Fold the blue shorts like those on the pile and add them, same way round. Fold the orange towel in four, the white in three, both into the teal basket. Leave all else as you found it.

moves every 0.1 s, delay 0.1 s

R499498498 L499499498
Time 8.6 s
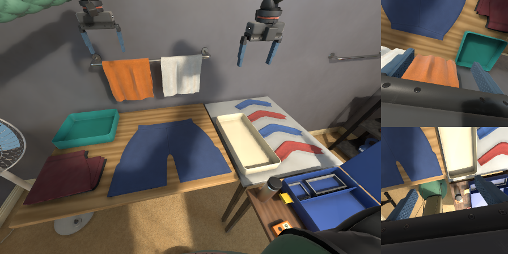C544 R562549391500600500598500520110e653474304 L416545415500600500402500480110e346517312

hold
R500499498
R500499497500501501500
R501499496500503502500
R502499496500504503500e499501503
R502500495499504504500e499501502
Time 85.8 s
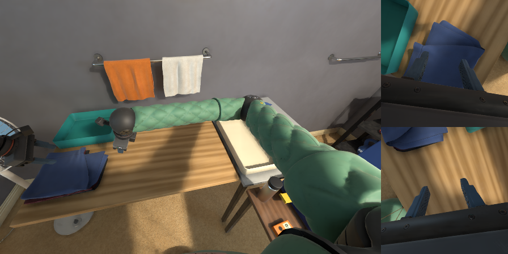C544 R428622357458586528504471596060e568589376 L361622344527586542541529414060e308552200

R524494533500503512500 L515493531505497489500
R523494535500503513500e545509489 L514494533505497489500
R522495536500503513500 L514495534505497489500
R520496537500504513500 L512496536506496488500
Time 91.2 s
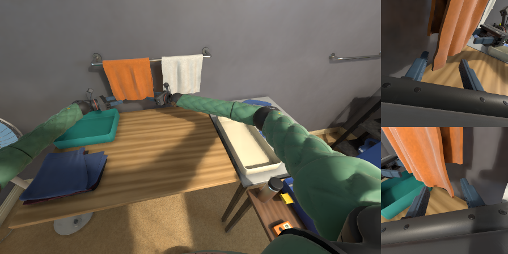C544 R435627464413514547548500588060e588599368 L388627453577514563563499423060e339605292

hold
hold
R500498496500500500494 L501498499500500500494
L501498499
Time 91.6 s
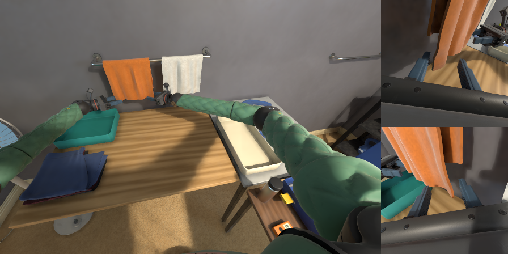C544 R435627464413514547548499588048e588599368 L388627453577514563563499423048e339605292

R500499496500500501494 L502498499500500500494
R499499496
R499499496500500500494 L501498499501500501494
hold
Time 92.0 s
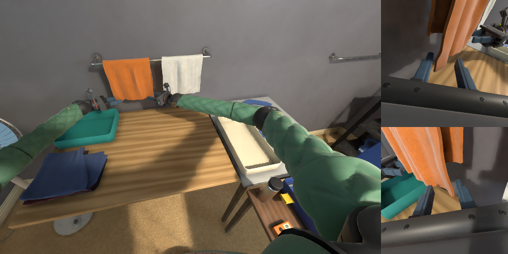C544 R435627464413514547548499588036e588599368 L388627453577514563563500423036e339605292

R500498496500500500494 L501497499500500500494
hold
R500498497500500500494 L501498499500500500494
hold
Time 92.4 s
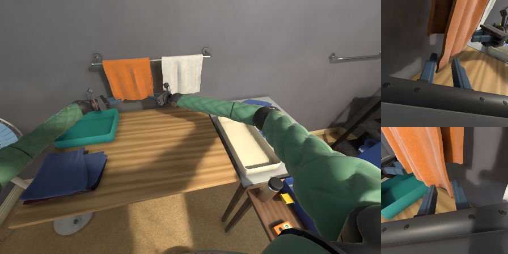C544 R435627464413514547548499588024e588598369 L388627453577514563563500423024e339605292

R500498496500500500494 L501498499500500500494
hold
R500499496500500501494 L502498499500500500494
hold
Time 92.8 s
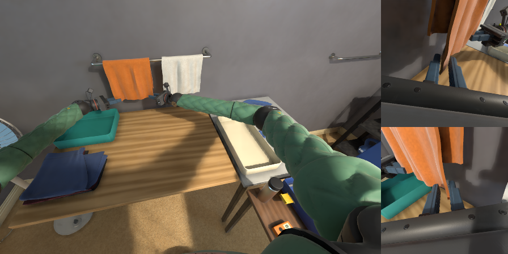C544 R435627464413514547548499588012e588598368 L388627453577513563563500423012e340605292

R499498496500500500496 L501498499500500500496
hold
R500499496500500500497 L501497499500500501497
hold
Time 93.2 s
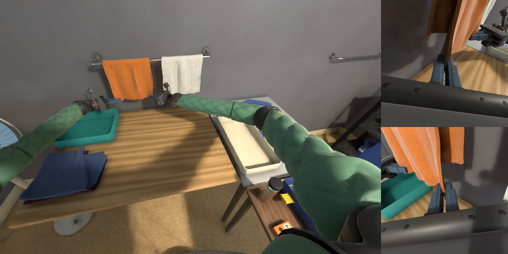C544 R435627464413514547548499588003e588598368 L388627453577514563563500423003e340605292

hold
hold
hold
L501498499500500500504
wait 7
R500498494498500500500 L502498497499499500500
R500497492497500500500 L502497494498499500500
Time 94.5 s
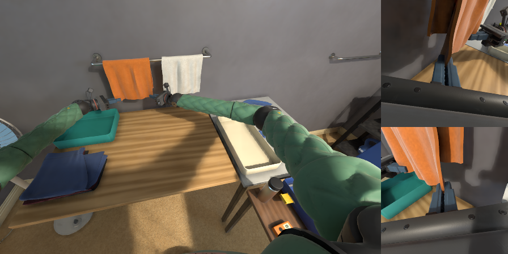C544 R435627463413515547548500588003e588598368 L388627453576514563564499423003e339605291

R502496487495500499500 L502495490496498499500
R502495482493500499500 L503494487493497499500e493488498
R503493478490500498500 L504491482490496499500
R504490475488500498500 L504489479488495499500
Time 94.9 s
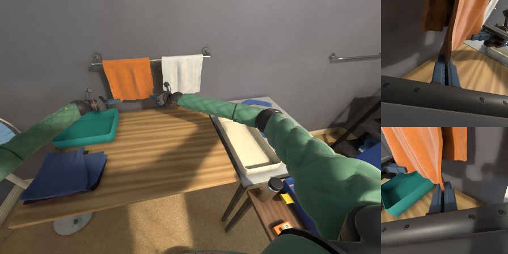C544 R436625458414521546548508587003e592602366 L389625448574520565567490426003e333599286

R506488473486500498500 L504488476486495499500
R506486472484499497500 L505485475484495499500
R506484472484499497500 L505484475484494499500
R506483473484500497500 L505483475484494499500
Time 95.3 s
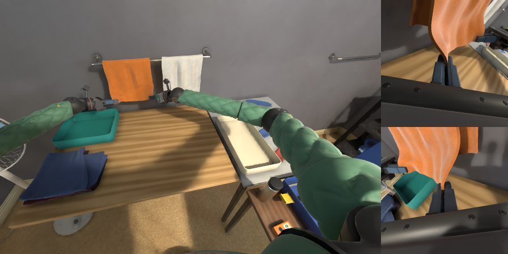C544 R439620448415534540549526583003e598597366 L391620438569533565573474437003e323582279

R506482474484500497500e503481506 L505482475484495498500
R506481476484499497500 L505481476484495498500
R506478476484499497500 L505479477484497498500
R506476476484499496500 L505476477483499497500
